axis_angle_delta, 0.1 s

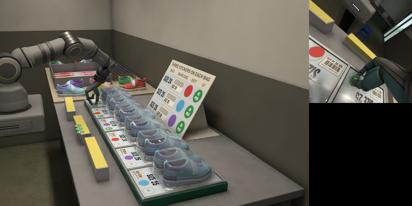R 427 276 20, 14 -3 -99, -97 20 -14, 3, tips 13 28 104, 13 50 105, 5 37 62. Base. Camera 171 -1262 505, 34 89 -30, 93 -36 1

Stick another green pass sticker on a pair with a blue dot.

position: -0.1 0.0 -0.4; rotation: 0.21 0.98 0.00 6.8; gripper: 0.2; thumb: 0.0 0.0 -0.1; index: 0.0 0.0 0.0; middle: 0.0 0.0 0.0
base: 0.0 0.0 0.0
